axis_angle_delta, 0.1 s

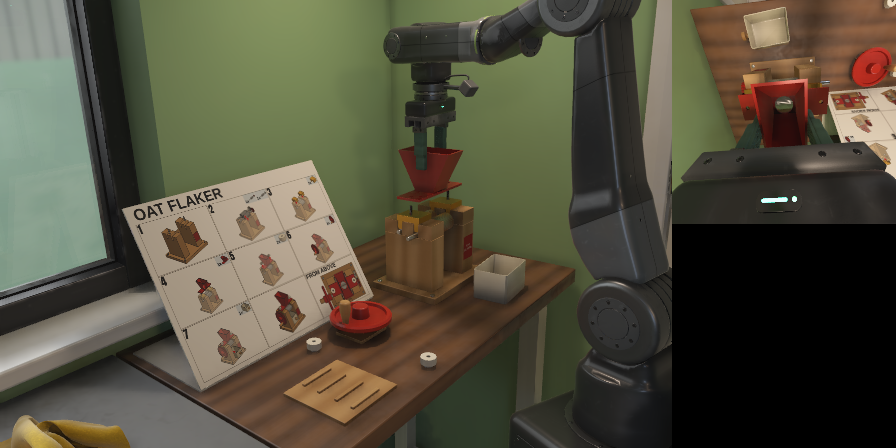R 532 17 257, 0 0 -100, -38 92 0, 55. Base. Camera -449 699 503, 86 -41 -30, -44 -90 -5

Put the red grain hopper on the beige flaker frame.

position: 0.1 0.0 -0.9; gripper: 4.6
base: 0.0 0.0 0.0
